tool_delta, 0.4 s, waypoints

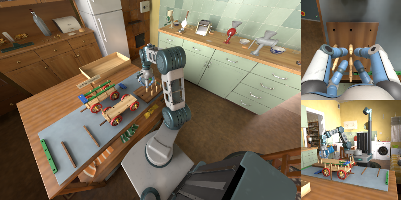R -28 583 628, 0 100 0, -5 0 100, 30, tips 0 -25 157, 25 0 157, 0 25 157, -24 0 157. Base. Camera 1489, 0 79 62, 100 0 0

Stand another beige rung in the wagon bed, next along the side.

R502499543500500501501t500500500i500500500m500501500r499500500 B500500500
